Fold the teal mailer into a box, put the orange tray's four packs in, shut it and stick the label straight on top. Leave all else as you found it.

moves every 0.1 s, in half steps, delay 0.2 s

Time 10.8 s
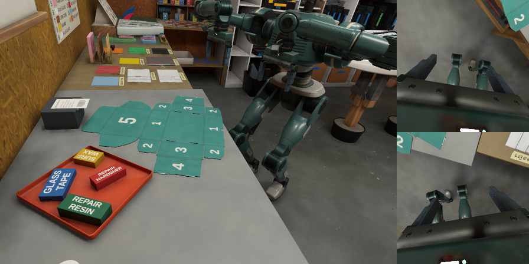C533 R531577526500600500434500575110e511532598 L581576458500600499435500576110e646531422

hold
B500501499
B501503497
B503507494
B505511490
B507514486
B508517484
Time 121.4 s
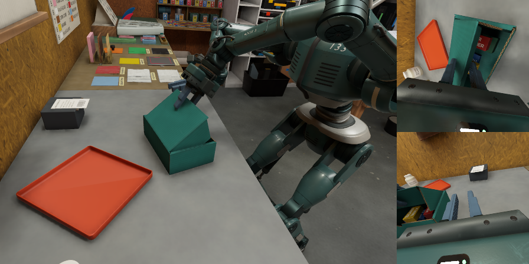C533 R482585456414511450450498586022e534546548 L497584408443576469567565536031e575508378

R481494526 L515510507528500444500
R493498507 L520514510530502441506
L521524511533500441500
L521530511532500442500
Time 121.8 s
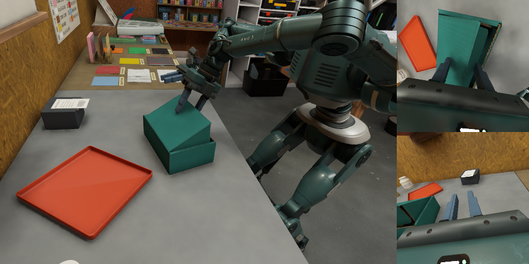C533 R475583466414511450449498586022e544545558 L500587410462590479580543543056e574514373

L516534508527500451500
L510532506519500462500
L507528504511500479500
L505524503
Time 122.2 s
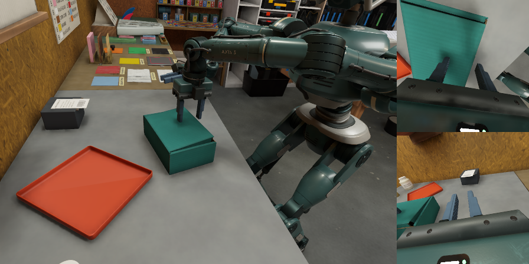C533 R475583466414511450450498586022e544545558 L504593411499600500588501548058e569528374

hold
L505518503
hold
hold
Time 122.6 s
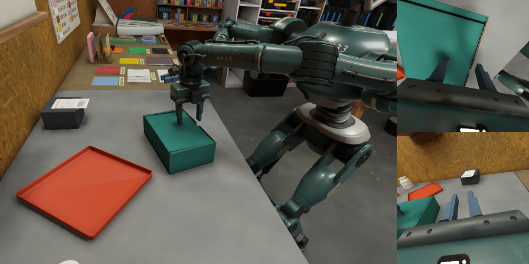C533 R475583466414511450450498586022e544545558 L504595411503600502588497548058e568532376

hold
hold
R497502498
hold
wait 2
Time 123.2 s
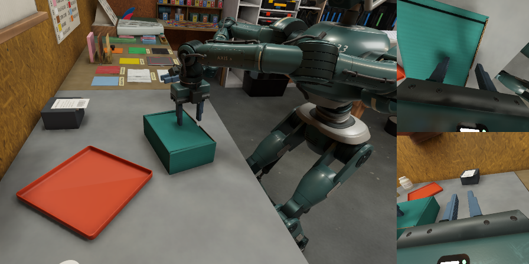C533 R475583465414511450450498586022e544545558 L504595411502600502588497548058e568532376

R480500490516500505516 L503496502499502497500e503490502
R460500477530500512500 L496472495498502503460e502476501
R446498466546502517500 L474448469495500511460e505470496
R438496460557502522500 L455436440492500516460e506472494
R431496456561502523500e443482433 L441442422491500518460e506480499
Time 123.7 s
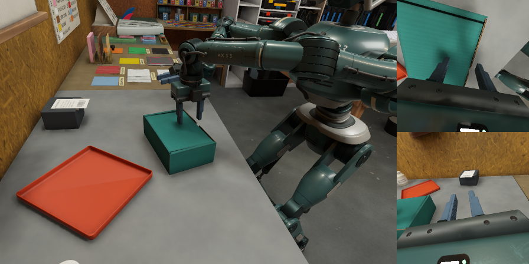C533 R471583463414512451450486585031e540544555 L503592411501600500588499547058e568529376

R429498455561502523500 L437450420491500518460
R431500456561502523500 L449464434491500513500
R431496456562502525500e455484419 L467476455494500510500
R431498456562502525500e459486415 L483488478
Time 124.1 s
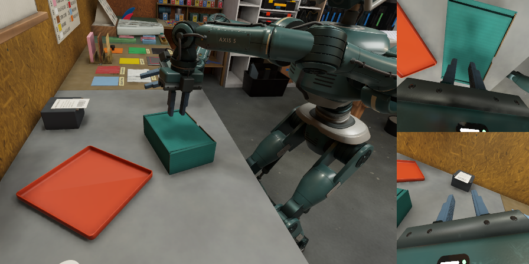C533 R456582454410518460457443570038e528540540 L492580396488599494587513547022e570525375

R430500458561502523500e466494416
R430498458561502523500e471500415
R431500459561502523500e477504417
R443500463552502519500e482514427
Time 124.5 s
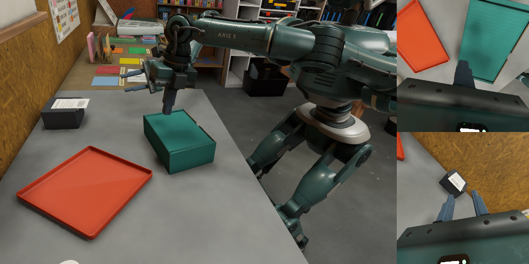C533 R441581444406518470472411536038e519537523 L488576390484598491587518546000e569525376

R458500473538502515500e491508444
R477502488521500508500e496502469
hold
R499500502
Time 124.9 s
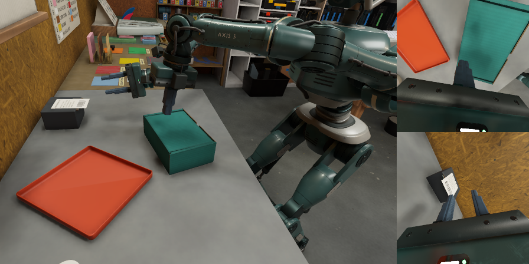C533 R428580436404514478485401500038e515539507 L488576390484598491587518546000e569525376

R500500500500500500500
R498506499
R493524500
R484546499
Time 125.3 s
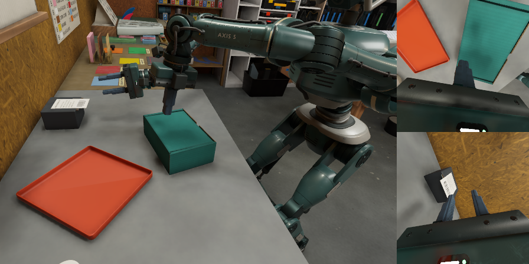C533 R427580436403514478487401497038e515539506 L488576390484598491587518546000e569525377

R471564498
R461566494
R455548493
R453524492
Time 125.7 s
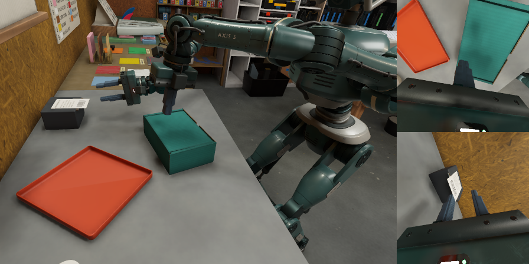C533 R423589435403514478487401497038e514545502 L488576390484598491587518546000e569525377

R454508490
R460504491e506516454
R477504495
R492500497
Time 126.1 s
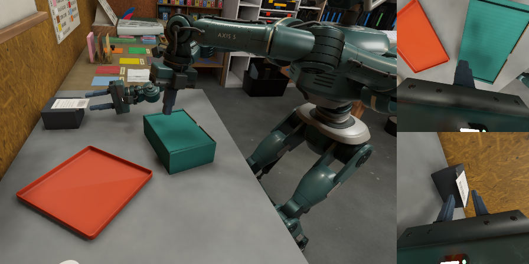C533 R413595433403513478487401497038e515554492 L488576390484598491587518546000e569525377

hold
R499500502501500498462
hold
hold
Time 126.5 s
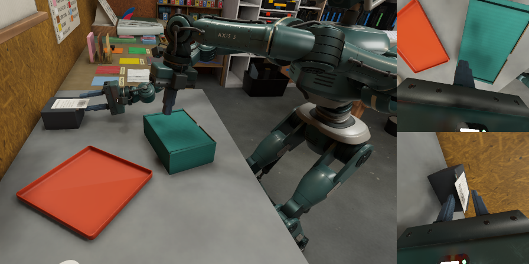C533 R410595433403513477487401497038e516555488 L488576390484598491587518546000e569525376

hold
hold
hold
hold
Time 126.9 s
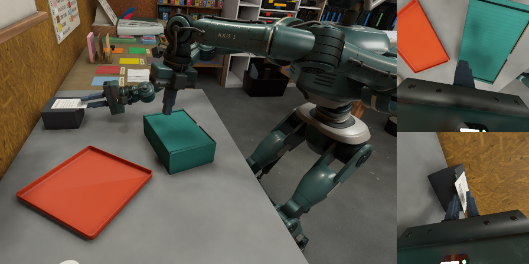C533 R410595433404514477486401496011e516554488 L488576390484598491587518546000e569525376

hold
hold
hold
hold
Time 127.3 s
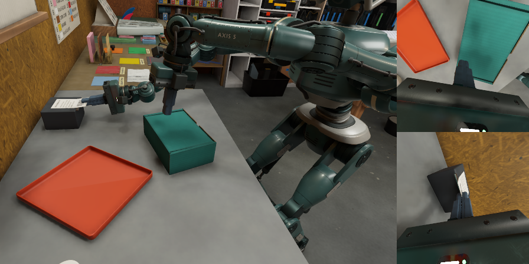C533 R410595433404514477487401496000e516554488 L488576390484598491587518546000e569525376

hold
R503490499
R504478500
R507468500
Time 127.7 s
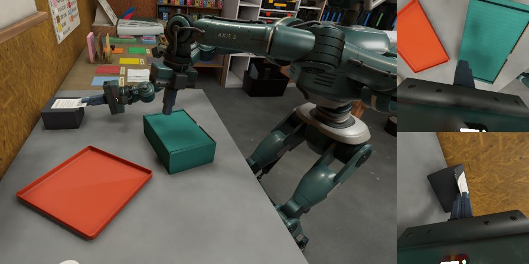C533 R410595433404514477487401496000e516554488 L488576390484598491587518546000e569525376

R507464500499500502500
R507454500
R514446500
R544450490500496500500
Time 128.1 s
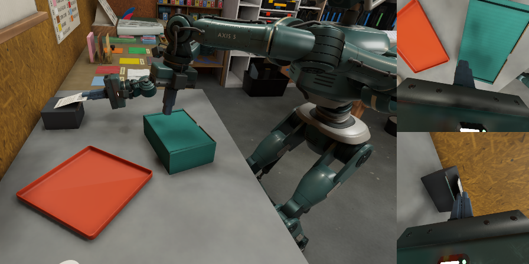C533 R412589433403514478487401497000e515550491 L488576390484598491587518546000e569525376

R575466479500494500500e501454543
R598484472499492502500e503462540
R611498467499490502500
R615506464500490500500
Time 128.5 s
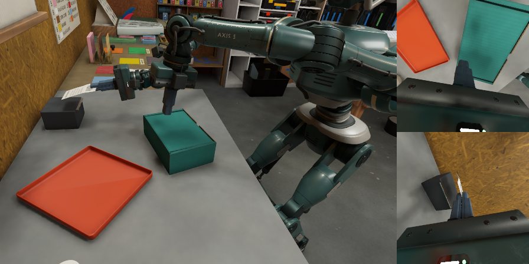C533 R423580430404514475487401496000e514541499 L488576390484598491587518546000e569525376

R616504463499490502500
R618504464501490503500e501494503
R617506465499490502500e500494493
R616504463499490502500e499496487
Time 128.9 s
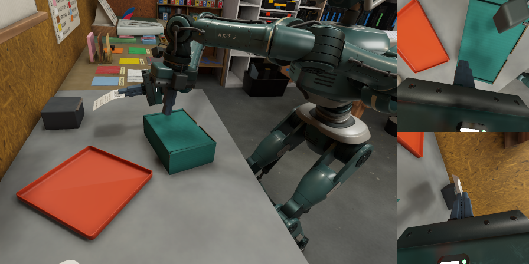C533 R448581423406513468488401496000e515538505 L488576390484598491587518546000e569525376

R616504463500490500500e498502477
R618504464500488500500e498504470
R617508465499488502500e498510463
R612510465499490502500
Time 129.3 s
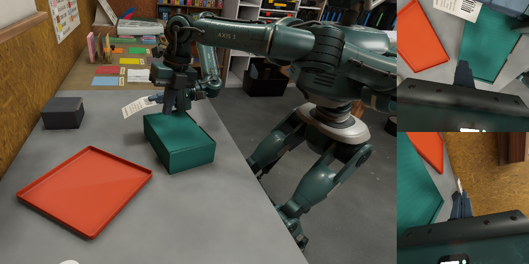C533 R474582415409513461489401495000e515537502 L488576390484598491587518546000e569525376

R604510467500492500500
R580508475500494500500
R554506482500494500500
R527502491
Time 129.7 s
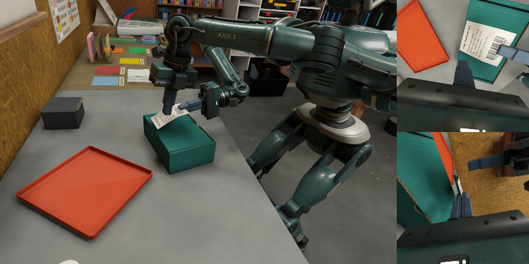C533 R497584408412512454489401494000e514540493 L488576390484598491587518546000e569525376

hold
R500500500
hold
R498504499 L499504502
